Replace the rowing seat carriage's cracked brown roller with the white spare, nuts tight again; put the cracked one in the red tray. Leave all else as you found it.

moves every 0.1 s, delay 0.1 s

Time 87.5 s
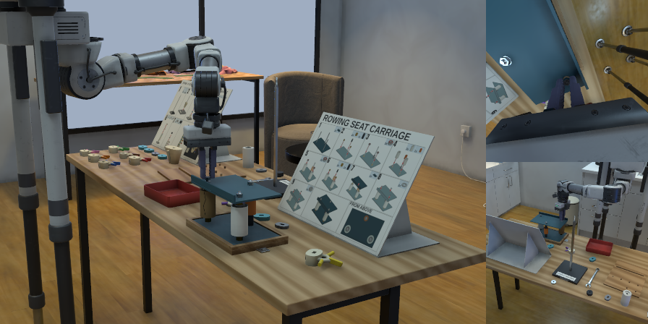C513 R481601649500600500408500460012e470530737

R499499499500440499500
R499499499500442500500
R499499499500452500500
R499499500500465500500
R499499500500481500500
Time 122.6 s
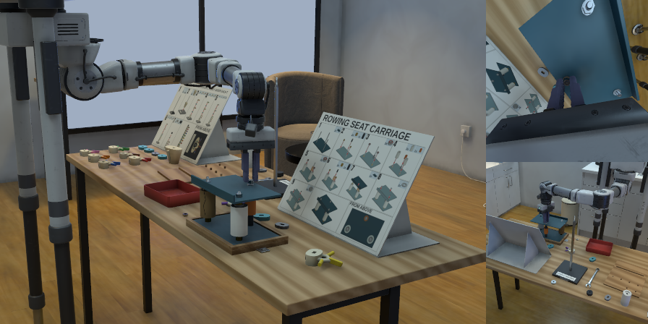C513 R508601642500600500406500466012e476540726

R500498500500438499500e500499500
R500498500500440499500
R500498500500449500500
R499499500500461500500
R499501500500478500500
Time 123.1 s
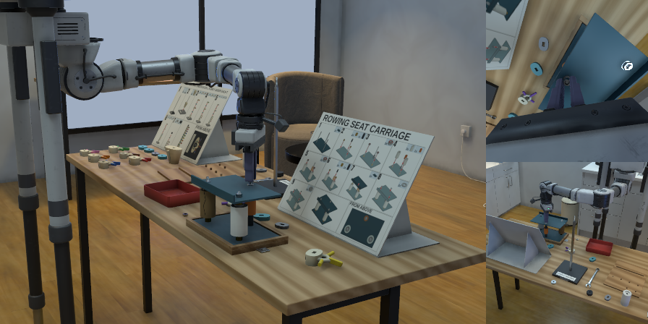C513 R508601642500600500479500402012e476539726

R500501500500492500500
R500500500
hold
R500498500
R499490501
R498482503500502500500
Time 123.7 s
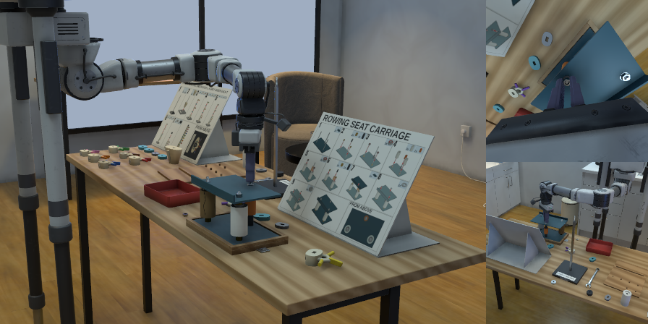C513 R508601642500600500492500400012e476538726

R491483510500514500500
R483490519500528500500
R474496528500540500500
R469498534500547501500
R467499536501550501500e478506537
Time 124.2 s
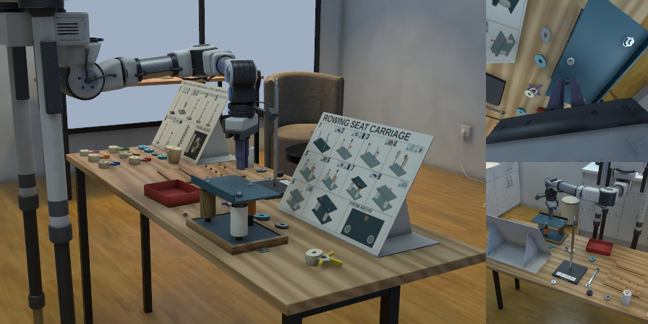C513 R501595649501600499457500409012e472535734

R467500537501551501500
R467501536500552501500
R468502535500552501500
R471507532500552501500
R475514527500549501500
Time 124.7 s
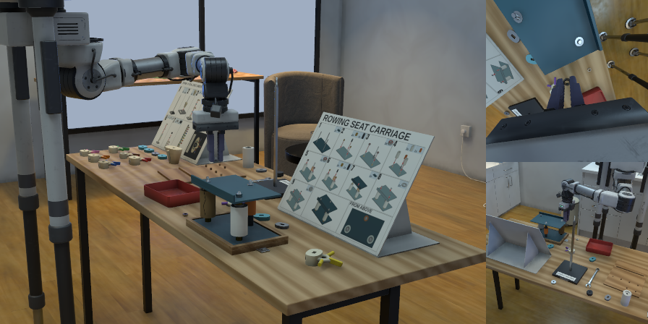C513 R484595668501600500402501480012e458538754

R479527522500535501500
R483538518500519500500
R489547511500508500500e487526509
R495552504e495528502
R499551500e499529498
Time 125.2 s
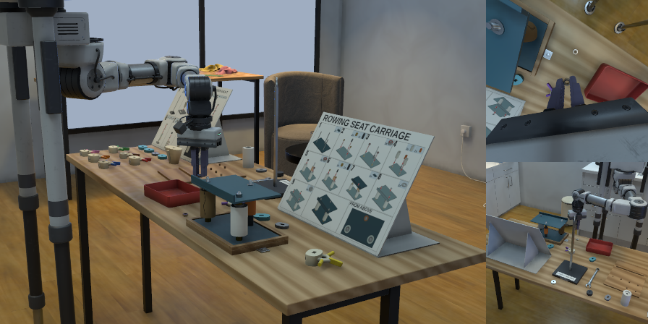C513 R473613679500600500406500534012e446550765

R500546499
R500533500
R500521500
R500514500
R500511500
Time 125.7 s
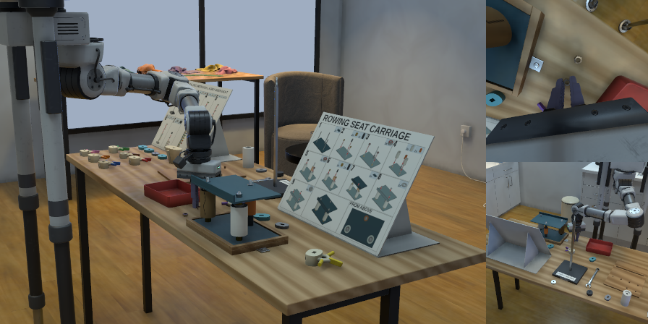C513 R473632679500600500406500533012e446559763

R500507500
hold
hold
R500500500
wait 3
R500500500500500500510
hold
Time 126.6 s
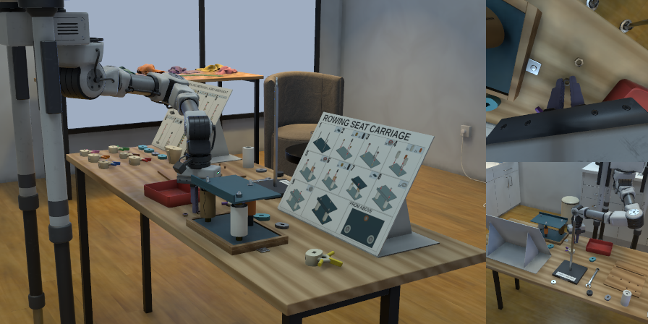C513 R473634679500600500406500533012e446559763

hold
hold
R500495500
R500484500
R500469500
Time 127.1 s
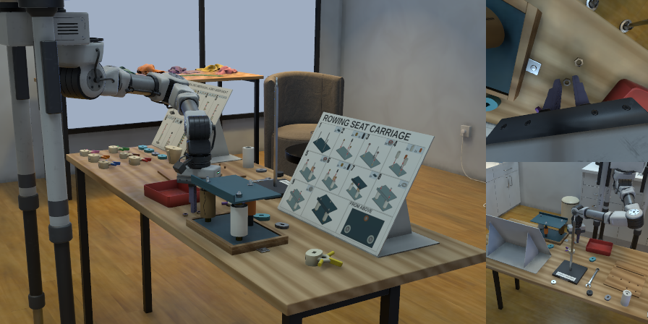C513 R473633679500600500406500533022e446558764

R500456501
R501448500
R502446498e503476499
R504449492500504500500
R508457482500514500500
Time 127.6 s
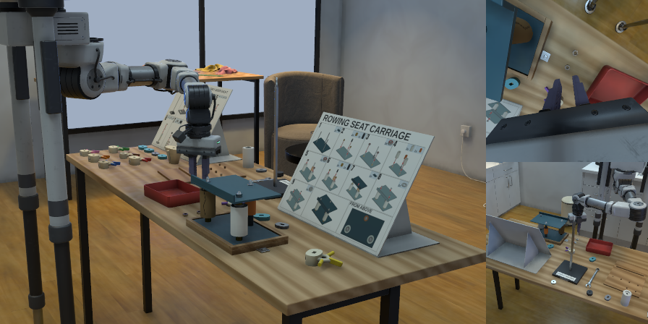C513 R474611679500600500406501533022e447547764

R512467472501527500500
R516479462501540501500
R519489456500548501500
R521497452500551500500
R521500450500552500500e535506451
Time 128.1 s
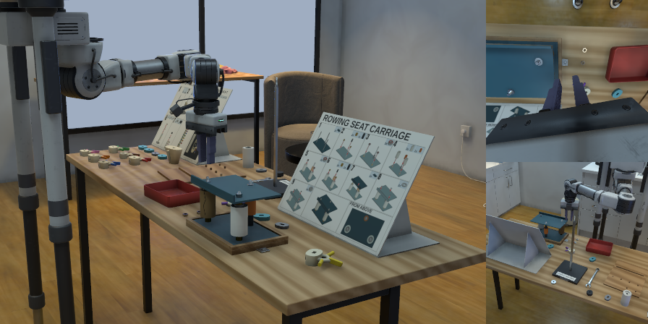C513 R480595663500600500437500577022e461540751

R521500448500552500500
R522500448499551500500
R522500448500551500500
R522501449500551500500
R522501449500551500500
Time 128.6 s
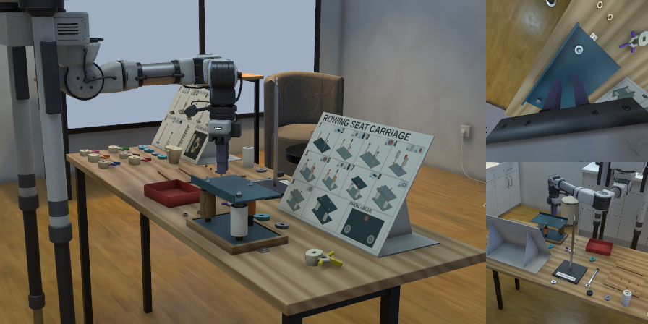C513 R493595633500600501534500594022e479541718

R520502454499546500500
R515503465499535499500
R510504478499522499500
R505502491500510499500
R502501498500503500500
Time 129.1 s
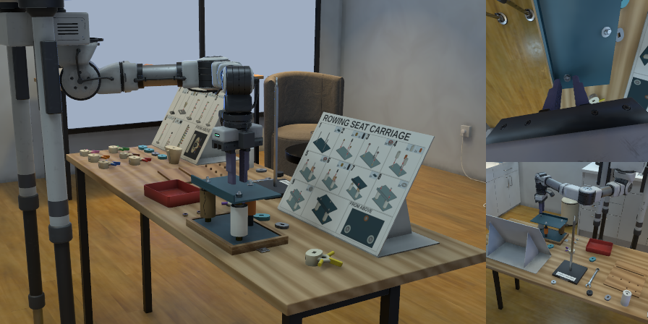C513 R500596615500600500582500557022e482541703

hold
hold
hold
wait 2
R500508499500499500500
R499516499
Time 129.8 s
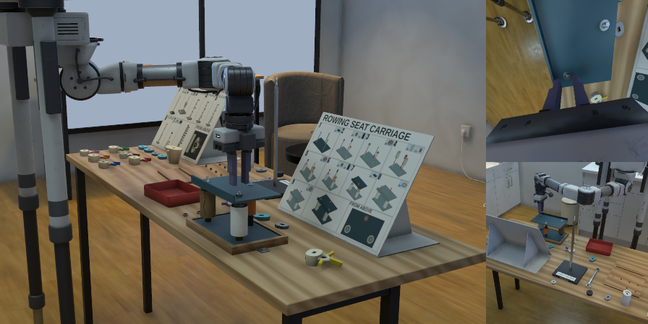C513 R501596615500600500583500555022e482542702

R499517499500499500500
R500513500
R500507500
hold
hold
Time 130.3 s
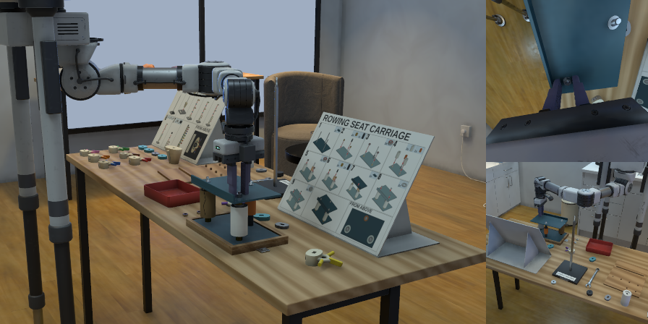C513 R501603614500600500583500556022e482545702

R500500500500500500487
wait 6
R499500499500500500496
hold
hold
R499500499499475500500
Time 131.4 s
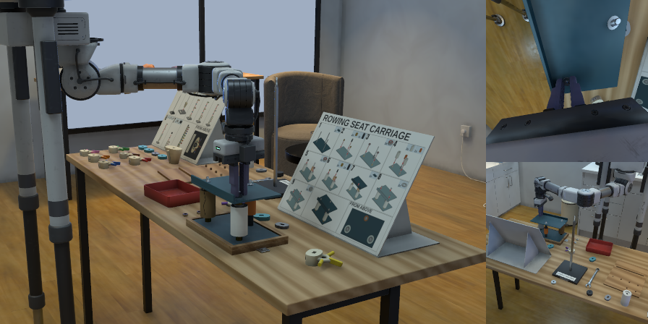C513 R501603614500600500583500556012e482545702

R499500499499450500500e500504500
R499500499500439500500
R499500499500438500500
R499500499500437499500
R499500499500437499500e500503499
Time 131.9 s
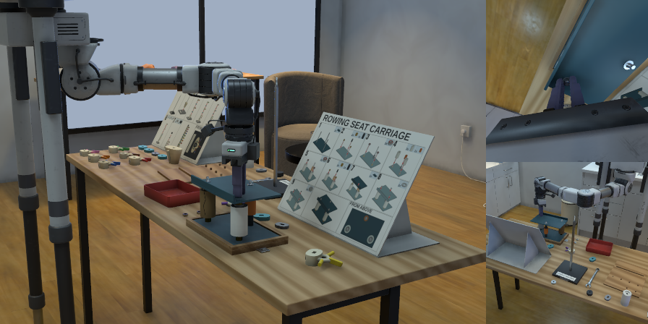C513 R501603614500600500507500600012e482545702

R499500499499438500500
R499500499499438500500
R499500499499438500500
R499500499500437500500
R499500499500437500500
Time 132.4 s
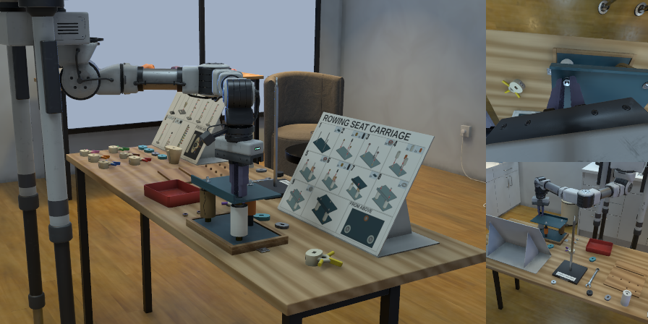C513 R501603614500600500413500550012e482546702

R499500499500438499500
R499500499499438499500e500504500
R499500499499438500500
R499500499499437500500
R499500499500437500500
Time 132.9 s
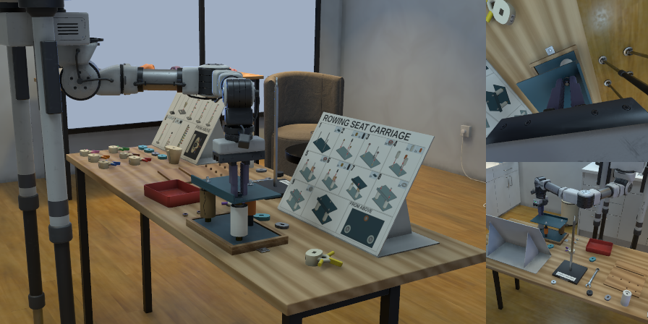C513 R501603614500600500412500453012e482547702

R499500499500438500500
R499500499500438500500e500502499
R499500499500437500500
R499500499500437499500
R499500499500438499500e500504499
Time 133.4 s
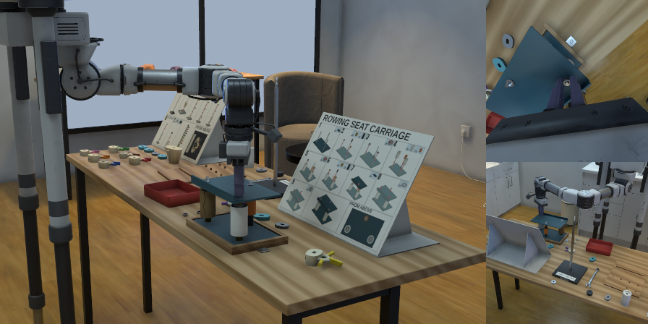C513 R501603614500600500505500400012e482547702

R499500499500439500500
R499500499499444500500
R499500499499453500510
R499500499500472500508
R499500499500489500500
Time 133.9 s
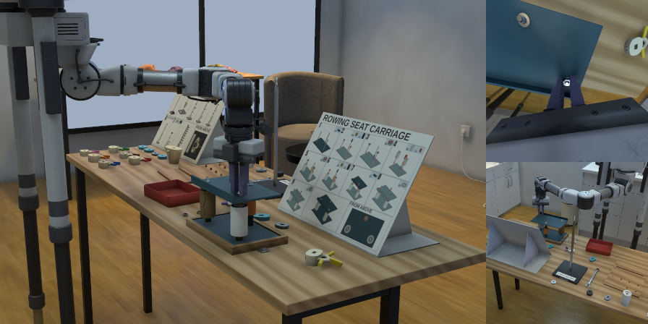C513 R501603614501600500590499456012e482548702

hold
hold
hold
hold
hold
R500500500500525501500
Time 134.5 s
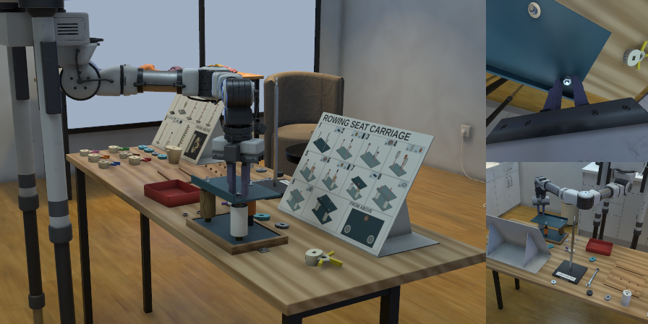C513 R501603614501600500592499460020e482548702

R500500500500550501500
R501500500500561500500
R501500500500562500500e500499500
R500500500500562500500
R500500500500562500500
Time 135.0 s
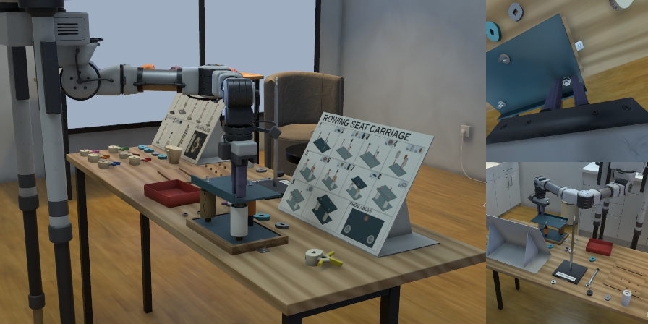C513 R501602614500600500514500401020e482547702

R500500500500562500500
R500500500500562501500e500500500
R500500500500562501500
R500500500500562500500
R500500500500562500500
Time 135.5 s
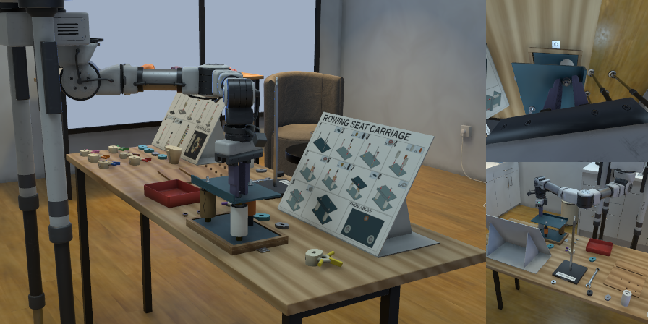C513 R501602614500600500423500436020e482546702

R500500500500562500500e500500500
R500500500500562501500
R500500500500562501500
R500500500500561500500
R500500500500561500500e500500500
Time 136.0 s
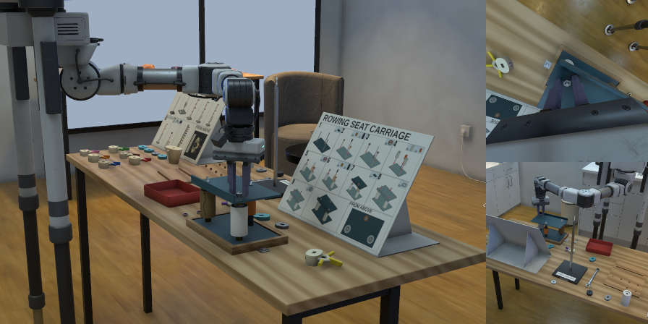C513 R501602614500600500414500551020e482545702

R500500500500562500500
R500500500500562501500
R500499500500562500500
R500500500500562500500
R500500500500562500500
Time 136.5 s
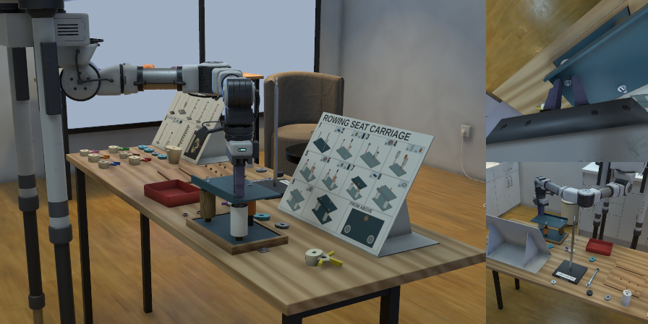C513 R501602614500600499498501600020e482545702

R500500500500560500500
R500500500500553500500
R500500500501543500489
R500500500501525500500
R500500500500509500500
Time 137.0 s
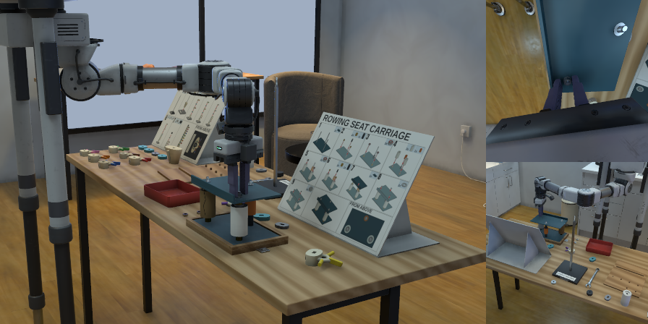C513 R501602614500600500579500562020e482544702

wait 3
R499500500500500500496
hold
hold
R499500499500475501500
R499500499500450500500
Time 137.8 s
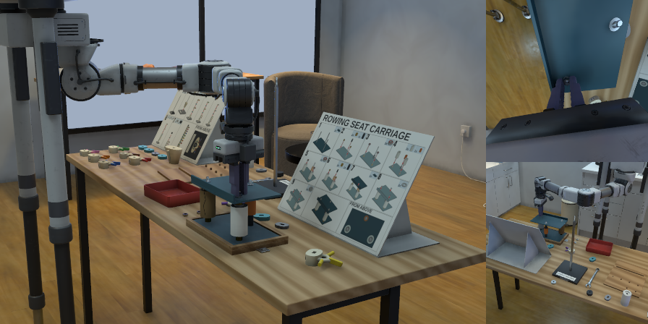C513 R501602614501600500581499559012e482544702

R499500499500439500500
R499500499500438500500
R499500499499437500500
R499500499499437500500
R499500499499437500500
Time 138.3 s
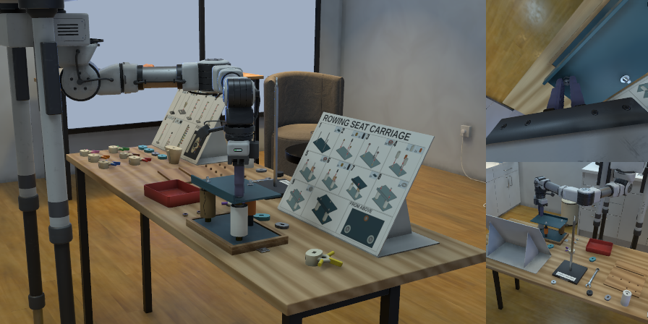C513 R501602614501600500481500598012e482543702

R499500499500437500500
R499500499500437500500
R499500498500437500500
R499500498499438499500
R499500498499438499500
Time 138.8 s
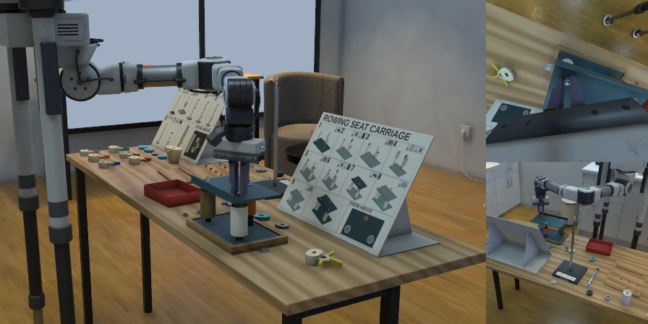C513 R501602614500600501407500536012e482542702

R499500498499437499500
R499500499499437500500
R499500499499437500500
R500500499500437500500
R500500498500437500500
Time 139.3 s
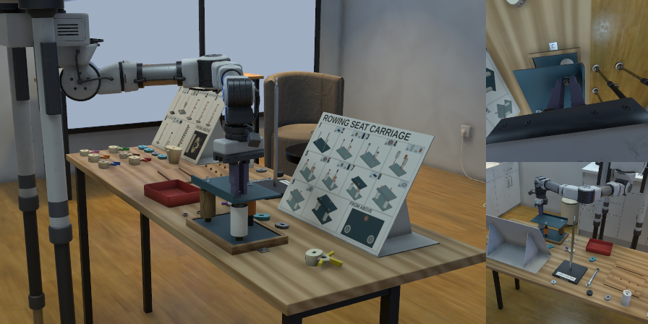C513 R501602614500600500427500432012e482540702

R500500498500438499500
R500500499500438499500
R500500499499437499500
R500500499499437499500
R500500499500439500500
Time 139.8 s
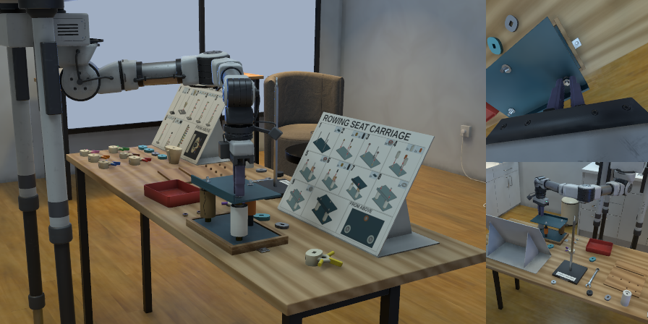C513 R501602614500600500530500405012e482538702

R500500499500447500500
R500500499500457500510
R500500499500475500508
hold
Re501548503
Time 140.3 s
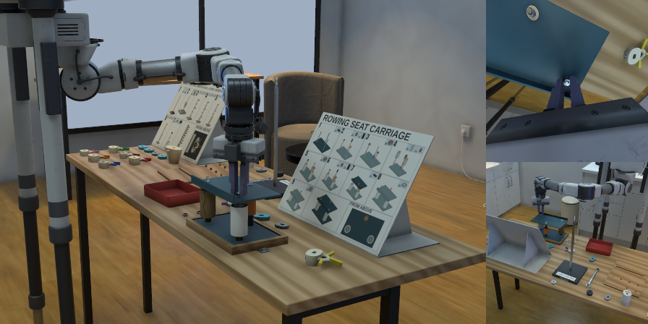C513 R501602614500600500591500459012e482536701

hold
hold
hold
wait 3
R500500501
hold
